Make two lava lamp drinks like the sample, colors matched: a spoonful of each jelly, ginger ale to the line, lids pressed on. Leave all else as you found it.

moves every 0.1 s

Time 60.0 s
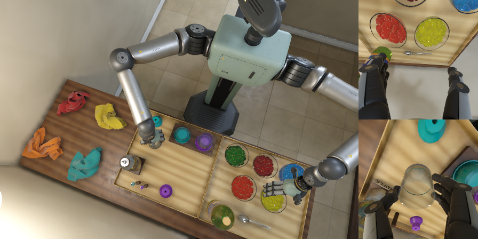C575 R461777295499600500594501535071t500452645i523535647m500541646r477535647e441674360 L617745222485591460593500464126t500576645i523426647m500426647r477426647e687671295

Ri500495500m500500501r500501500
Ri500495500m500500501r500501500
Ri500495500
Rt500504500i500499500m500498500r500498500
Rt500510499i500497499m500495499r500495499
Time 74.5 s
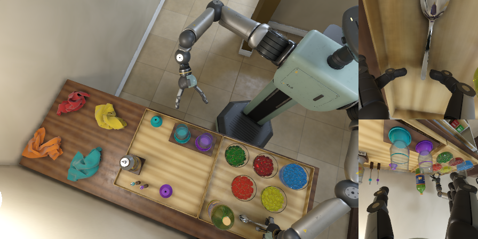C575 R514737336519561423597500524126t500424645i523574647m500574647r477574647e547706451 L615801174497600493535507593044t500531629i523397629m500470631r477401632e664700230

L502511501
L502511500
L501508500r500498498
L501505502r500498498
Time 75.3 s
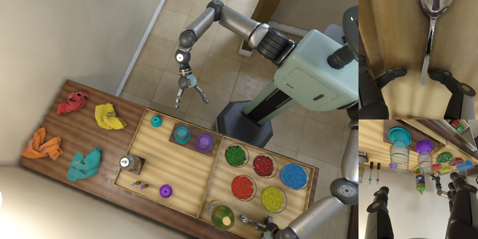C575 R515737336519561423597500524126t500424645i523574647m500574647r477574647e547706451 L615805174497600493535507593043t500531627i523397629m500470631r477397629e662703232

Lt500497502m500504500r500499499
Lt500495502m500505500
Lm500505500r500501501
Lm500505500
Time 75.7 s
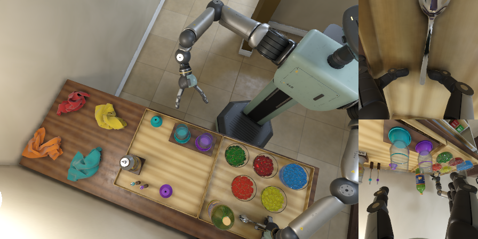C575 R515737336519561423597500524126t500424645i523574647m500574647r477574647e547706451 L615805175498600494535507593036t500528628i523397629m500475631r477397628e662704232

Lt500497501m500505500
Lt500497501m500505500
Lt500496501m500505500
Lm500505500
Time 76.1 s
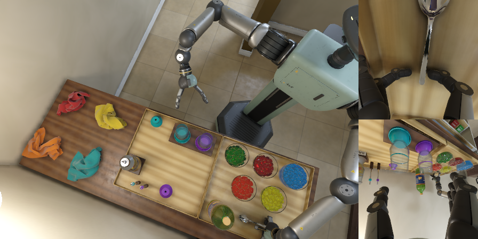C575 R515737336519561423597500524126t500424645i523574647m500574647r477574647e547706451 L615805175498600494535507593030t500528628i523397629m500480631r477397629e662704232

Lt500496501m500505500
Lt500495500m500505500
Lm500505500
Lt500495500m500505500
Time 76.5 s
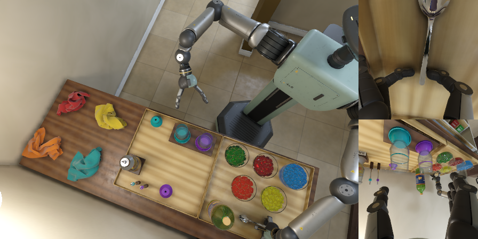C575 R515737336519561423597500524126t500424645i523574647m500574647r477574647e547706451 L615805175498600494535507593022t500525628i523397629m500486631r477397629e662704232

Lt500495501m500505500
Lt500495501m500505500
Lt500494501m500505500
L501503498m500505500
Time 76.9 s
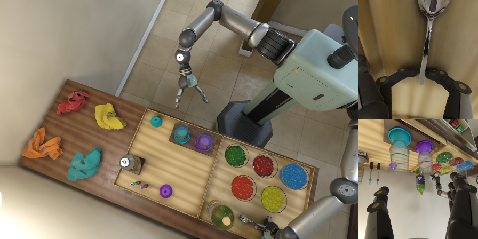C575 R515737336519561423597500524126t500424645i523574647m500574647r477574647e547706451 L615805175498600494535507593014t500523628i523397629m500491631r477397629e662704232

Lt500494501m500505500
Lt500494501
hold
Lt500499500
Lt500496498i500502502m500506496r500502502
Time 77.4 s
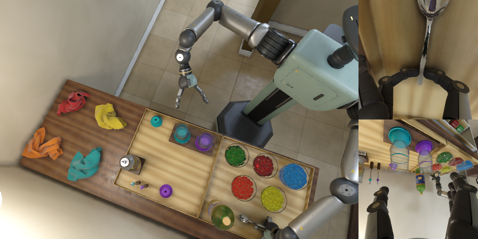C575 R515737336519561423597500524126t500424645i523574647m500574647r477574647e547706451 L615805175497600493535507593007t500520629i523397629m500495631r477397629e662704232

Li500504503r500504504
Lt500495499i500505504m500506497r500505504
Lr500503502
Li500503502
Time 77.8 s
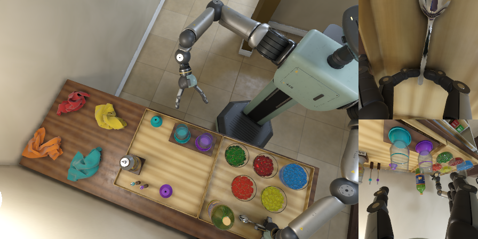C575 R515737336519561423597500524126t500424645i523574647m500574647r477574647e547706451 L615805174497600493535507593006t500519628i523401632m500496630r477401632e662704232

Lr500503502
hold
L502502500
L502500500
L502498500
L502494501
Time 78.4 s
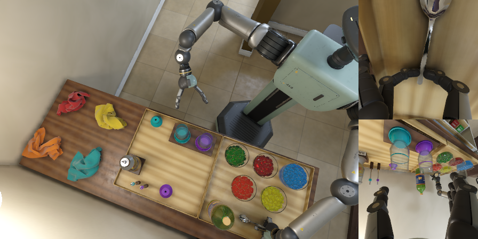C575 R514737336519561423597500524126t500424645i523574647m500574647r477574647e547706451 L615804174497600493535507593005t500518629i523403633m500496631r477403633e662703231

L502488501
L502482501
L502475501
L502468501
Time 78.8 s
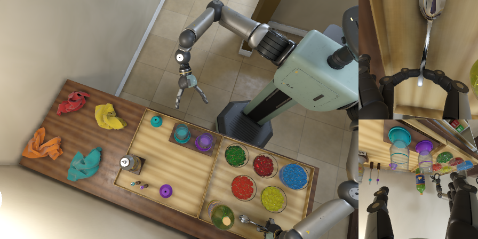C575 R515737336519561423597500524126t500424645i523574647m500574647r477574647e547706451 L615796174497600493535508593004t500518629i523403633m500497631r477403633e665698230

L501463501e504476498
L502462501
L502462501
L502462502
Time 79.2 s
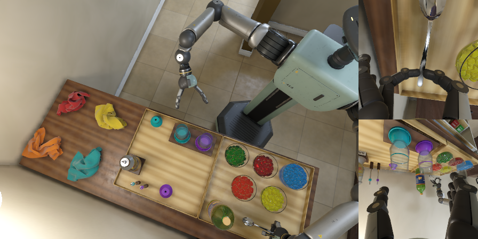C575 R515737336519561423597500524126t500424645i523574647m500574647r477574647e547706451 L615781174497600493535508593004t500518629i523403633m500497631r477403633e669688228

L502468501
L501475501
L501486501
L502494501
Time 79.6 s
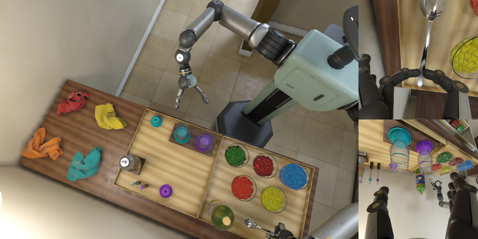C575 R515737336519561423597500524126t500424645i523574647m500574647r477574647e547706451 L615771174497600493535508593004t500518629i523403633m500497631r477403633e670682229

hold
hold
hold
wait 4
B499498501
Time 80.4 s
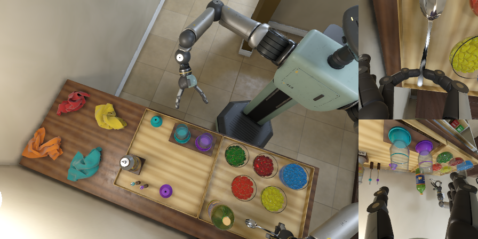C575 R515737336519561423597500524126t500424645i523574647m500574647r477574647e547706451 L615771174497600493535508593004t500518629i523403633m500497631r477403633e670682229

B497491505
L501499502 B493482511
B490472517
B487463521
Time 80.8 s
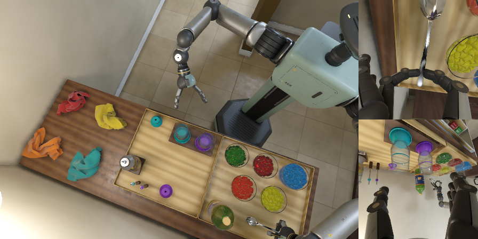C575 R513737337521561424596500527126t500424645i523574647m500574647r477574647e541706455 L618771179497600493532507594004t500518629i523403633m500497631r477403633e671682235

B484454525
B482449529
B481444533
B480440535
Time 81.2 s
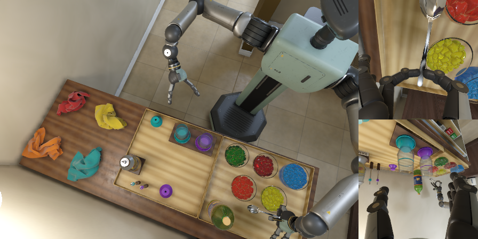C575 R503737345528561426594500535126t500424645i523574647m500574647r477574647e521706464 L622771196498600493524508597004t500518629i523403633m500497631r477403633e670682256

B479437537
B479435537
B478435538
B479437536
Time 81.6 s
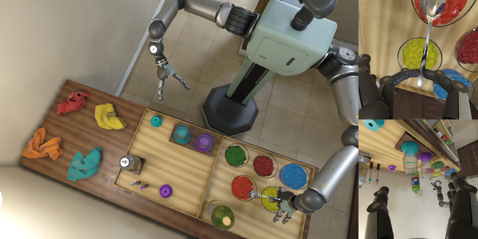C575 R490737352536561429589500545126t500424645i523574647m500574647r477574647e496706472 L625771218499600492513508599004t500518629i523403633m500497631r477403633e666682283

B480441534
B482445532
B483452528
Lt500496497i500501501m500504498r500501501 B486460523
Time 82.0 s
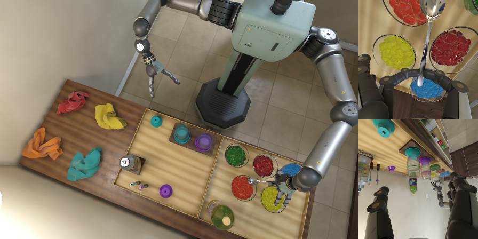C575 R479737358543561433584500554126t500424645i523574647m500574647r477574647e473705477 L626770237500600492504508600004t500518629i523403633m500497631r477403633e661682305

B489468519
B492477514
B495486508
hold
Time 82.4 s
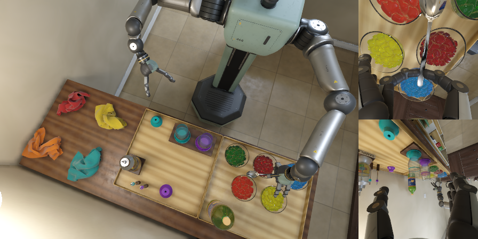C575 R473737359546561435582500557126t500424645i523574647m500574647r477574647e462705478 L626771245500600492499508600004t500518629i523404634m500497631r477404634e658682315

hold
hold
hold
hold
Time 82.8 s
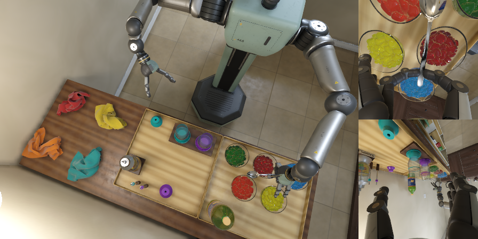C575 R474737359546561435582500557126t500424645i523574647m500574647r477574647e462706478 L626771244500600493499507600004t500518629i523404634m500497631r477404634e658682315

hold
hold
hold
hold
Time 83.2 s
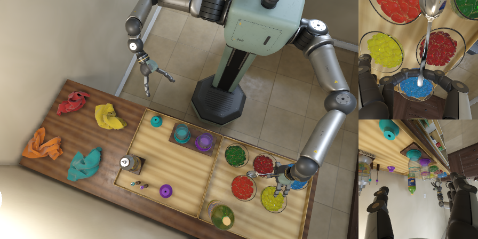C575 R474737359546561435582500557126t500424645i523574647m500574647r477574647e462706479 L626771245500600492499508600004t500518629i523404634m500497631r477404634e658682315

L495493504498504498500
L486484508495508495500
L473471513491513492500
L465463517488518489500e492468505
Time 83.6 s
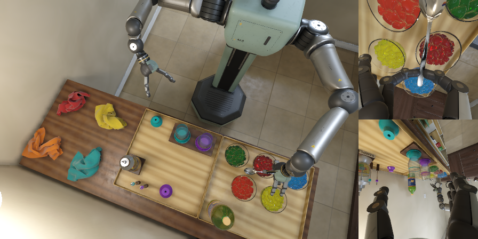C575 R474737359546561435582500557126t500424645i523574647m500574647r477574647e462706479 L620764247506599485511515598004t500518629i523404634m500497631r477404634e659677316

L461459519487521487500e484461508
L460459519487521487500e477465508
L460459519487520487500e473467510
L460458518487521487500e468463514
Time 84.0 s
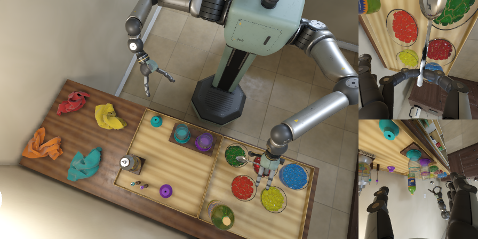C575 R474737359546561435582500557126t500424645i523574647m500574647r477574647e462706479 L602746255515591461545529585004t500518629i523404634m500497631r477404634e651660320

L462459518487521487500e468464517
L461459519487521487500e469470517
L462461519487520488500e470476517
L459463519487521488500e466473522
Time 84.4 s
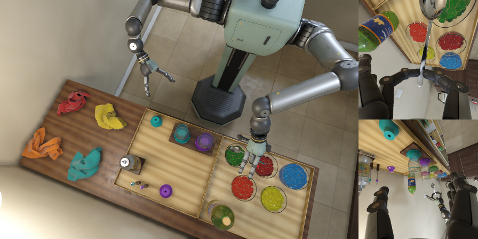C575 R474737359546561435582500557126t500424645i523574647m500574647r477574647e462706478 L585729263515578439573532560004t500518629i523404634m500497631r477404634e639646328

L457471520487521487500e460474526
L454479522487521487500e458482525
L452485522487520487500e459492522
L449488523487521487500e458497521
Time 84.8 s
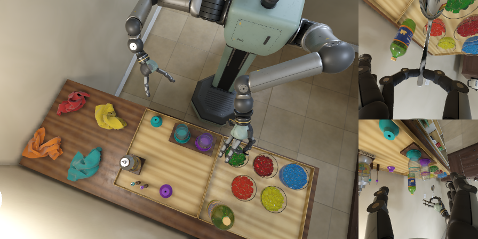C575 R474737359546561435582500557126t500424645i523574647m500574647r477574647e462706478 L565719272507561421593525527004t500518629i523404634m500496631r477404634e622638339

L448489523487521488500e460499522
L448489523487521488500e462501523
L451490523487520488500e468505518
L454493521487519488500e472508514
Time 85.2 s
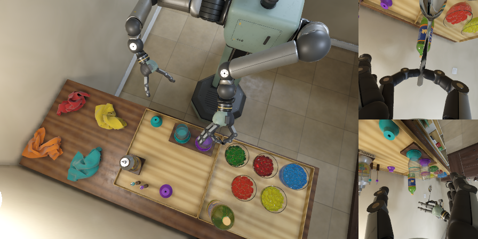C575 R474737359546561435582500557126t500424645i523574647m500574647r477574647e462706478 L541714282490544411599509493004t500518629i523404634m500496631r477404634e607638349

L468505515491514492500e477510509
L481514509495509495500e482512504
L493516504498504498500e489514497
L500514501e494513493
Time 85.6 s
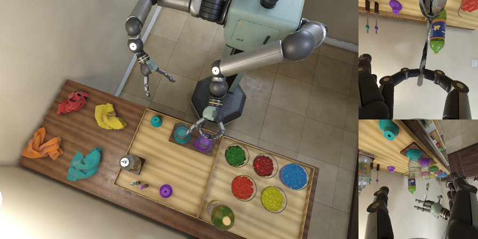C575 R474737359546561435582500557126t500424645i523574647m500574647r477574647e462705478 L531719287481537409598498479004t500518629i523404634m500496631r477404634e600642351

L502508501e497509494
hold
hold
L502498501
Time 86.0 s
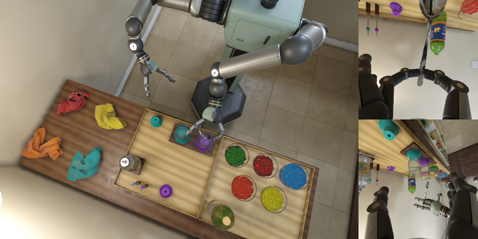C575 R474737359546561435582500557126t500424645i523574647m500574647r477574647e462705478 L531721287480537409598499478004t500518629i523404634m500496631r477404634e599644350

hold
hold
L502499500
L503499500
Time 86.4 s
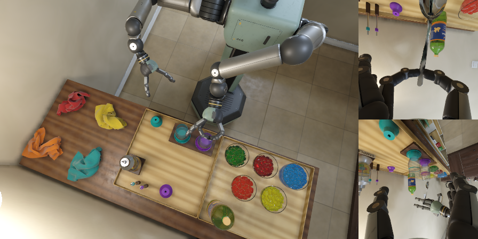C575 R474737359546561435582500557126t500424645i523574647m500574647r477574647e462705478 L531721287480537409598499478004t500518629i523404634m500496631r477404634e599644349

L503498500
hold
L501499501
hold
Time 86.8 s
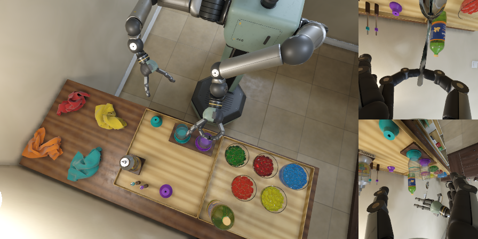C575 R474737359546561435582500557126t500424645i523574647m500574647r477574647e462705478 L531721287480537409598499478004t500518629i523404634m500496631r477404634e600644349

L501502501
L501507501499500500500
L501515500
L501524500e493521490
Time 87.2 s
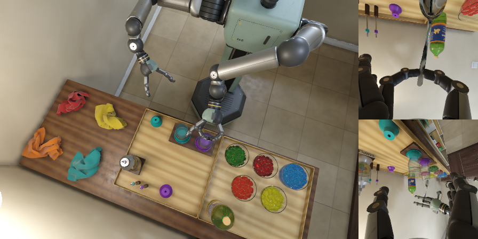C575 R474737359546561435582500557126t500424645i523574647m500574647r477574647e462705478 L531725286481536409598498479004t500518629i523404634m500496631r477404634e598647349

L500528500500501500500e494527486
L501530500
L502529501e492526491
L501529502e494530488
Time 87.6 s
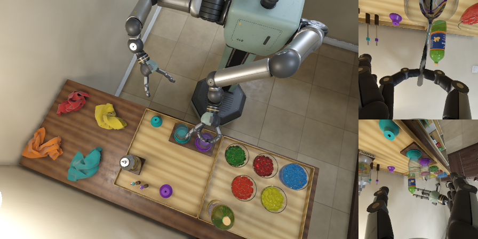C575 R474737359546561435582500557126t500424645i523574647m500574647r477574647e462706478 L531739286480536409597498478004t500518629i523404634m500496631r477404634e595657344

L501528501e495529490
L502528500e497529490
L501523501e499528490
L502517501
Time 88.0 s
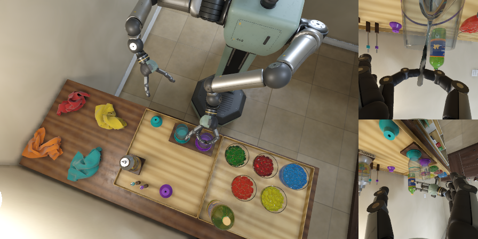C575 R474737359546561435582500557126t500424645i523574647m500574647r477574647e462706478 L530750286480536409598498478004t500518629i523404634m500496631r477404634e594669339

L502510501
hold
hold
hold
hold
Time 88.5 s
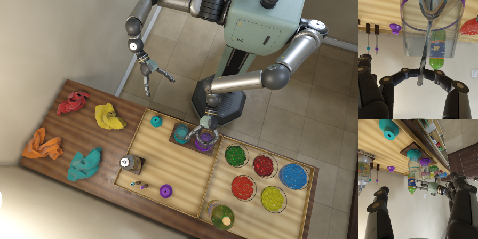C575 R474737359546561435582500557126t500424645i523574647m500574647r477574647e462706478 L530752286480536409597498478004t500518629i523404634m500496631r477404634e594672339

L501501499
L500502497e501509496
L499504496e503512494
L499506495e503513494
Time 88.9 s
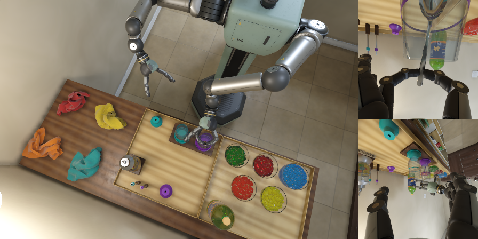C575 R474737359546561435582500557126t500424645i523574647m500574647r477574647e462706478 L530753285480536409598498478004t500518629i523404634m500496631r477404634e594674337

L500506497e502512495
L501504499t500497498m500503498e502510496
Lt500499499m500501499e501506498
Lt500501500m500499500
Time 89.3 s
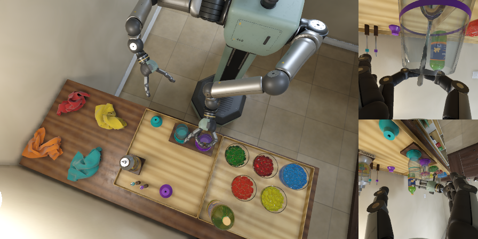C575 R474737359546561435582500557126t500424645i523574647m500574647r477574647e462706478 L529755284480536409598498478004t500518629i523404634m500496631r477404634e596678335

hold
Lt500501500m500499500
Lt500502500m500498500
Lt500504500m500496500
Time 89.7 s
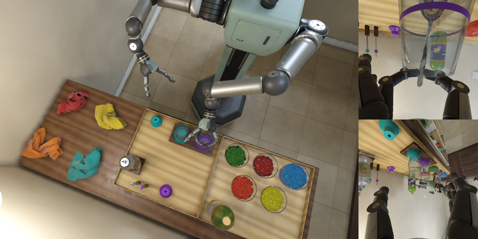C575 R474737359546561435582500557126t500424645i523574647m500574647r477574647e462706478 L529755284480536409598498478006t500519629i523404634m500495631r477404634e596678335

Lt500506500i500498499m500491500r500498498
Lt500508500i500496497m500486500r500496497
L501499501t500506500i500495496r500495496
Lr500495497
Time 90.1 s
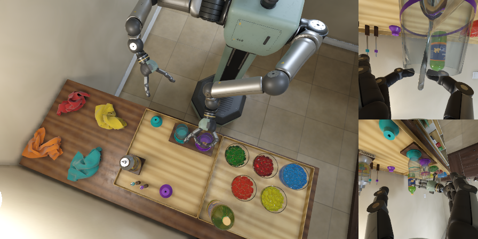C575 R474737359546561435582500557126t500424645i523574647m500574647r477574647e462706478 L529755284480536409597498478025t500526629i523401632m500483631r477401632e596678335

Lt500500501i500497498
hold
Lt500497500i500499499
Lt500497500r500499498
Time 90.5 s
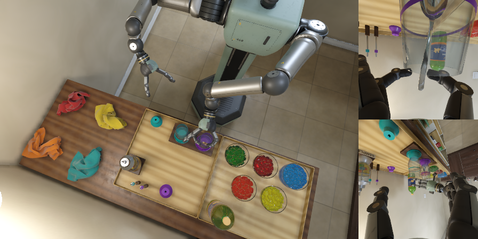C575 R474737359546561435582500557126t500424645i523574647m500574647r477574647e462706478 L529755284480536409597498478028t500526629i523398630m500480631r477399631e596678335

Lt500496500
Lr500497497
L502498501
L502496504r500496496
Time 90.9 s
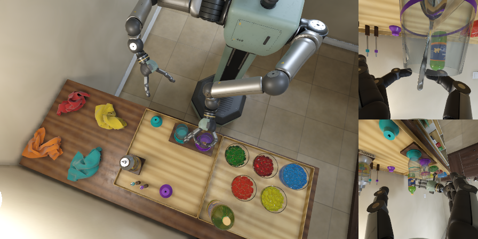C575 R474737359546561435582500557126t500424645i523574647m500574647r477574647e462706478 L529755284480536409597498478025t500523629i523398629m500480631r477400632e596678335

L503494509r500496496
L505490514500501501500
L506487516500505502500
L510489511501513503500
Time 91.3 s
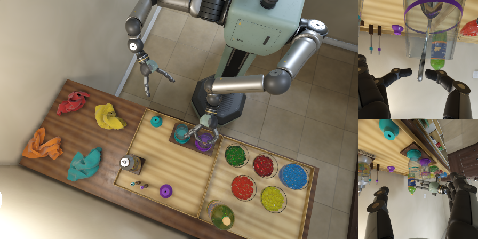C575 R474737359546561435582500557126t500424645i523574647m500574647r477574647e462706478 L530752288478536409597499476025t500522629i523398629m500480631r477400632e597675335

L512492505502521505500
L513494501502521506500e557472477
L512495500502518505500e551475484
L508497500502516504500e538473495
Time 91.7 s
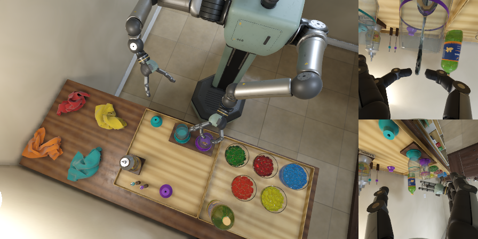C575 R474737359546561435582500557126t500424645i523574647m500574647r477574647e462705478 L535749290450536421586507449025t500522629i523398629m500480631r477400632e618663326

L506496500502515504500e526473502
L506496500502515504500e518477505
L507497500502516504500e533497493
L508497498501516504500e551519481
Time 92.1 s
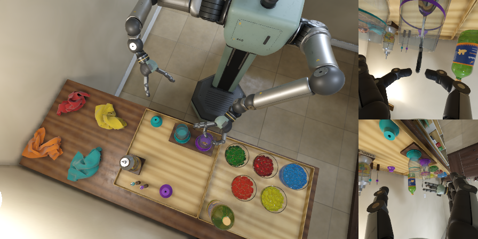C575 R473737360546561435582500557126t500424645i523574647m500574647r477574647e462706478 L536748290432535435572513432025t500522629i523398629m500480631r477400632e631656325

L509497496501516505500e552528481
L509497496501516505500e544526487
L506497497501518505500e537523492
L504499495501524506500e536529493
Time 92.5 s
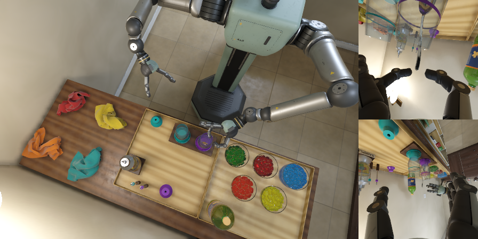C575 R474737359546561435582500557126t500424645i523574647m500574647r477574647e462706478 L539747289417531454553519417025t500522629i523398629m500480631r477400632e650666318

L504501491502530508500e531533494
L505503487503532509500e515535494
L504505485503532509500e497541493
L501506487502530508500e490550494
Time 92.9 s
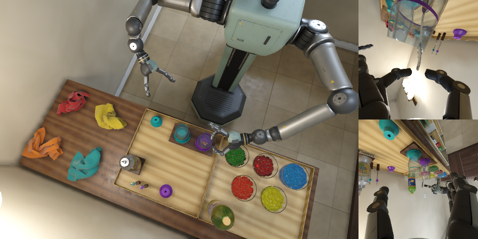C575 R474737359546561435582500557126t500424645i523574647m500574647r477574647e462706478 L539748285402521496509527404025t500522629i523398629m500480631r477400632e658681315

L500507491502526507500e489558496
L500504492502523506500e483562501
L500503492502522506500e474564504
L500503493501519505500e465562510
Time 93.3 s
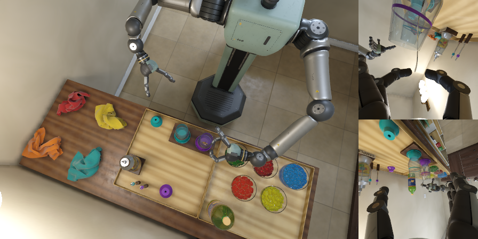C575 R474737359546561435582500557126t500424645i523574647m500574647r477574647e462706479 L538750281406512532472529408025t500522629i523398629m500480631r477400632e651706315

L502504494501514504500e461551514
L503502497501507502500e473529511
hold
L503498502
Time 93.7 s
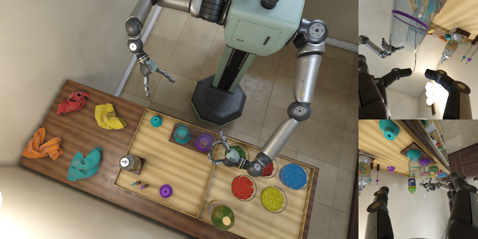C575 R473737359546561435582500557126t500424645i523574647m500574647r477574647e462706478 L538752279411508544460529413025t500522629i523398629m500480631r477400632e640719319

hold
hold
hold
hold
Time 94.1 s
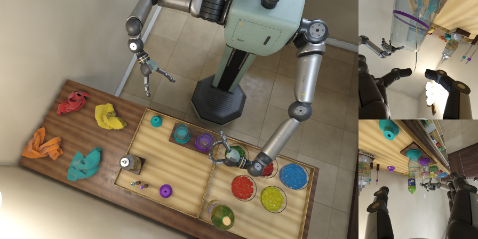C575 R474737359546561435582500557126t500424645i523574647m500574647r477574647e462706478 L539751279411508544460529413025t500522629i523398629m500480631r477400632e641719319

L500498502
hold
hold
L501499502m500501500r500497497
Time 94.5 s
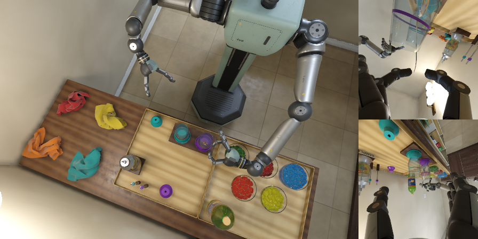C575 R474737359546561435582500557126t500424645i523574647m500574647r477574647e462706479 L538751280411508544460529413025t500522629i523398629m500480631r477400632e641718319

L499499503m500501499
L497499505499501501500t500496498i500502502m500507497r500498499
L495498508498501501500t500498500i500499500m500501500r500497497
L492498510498500501500t500497499i500500501m500504499
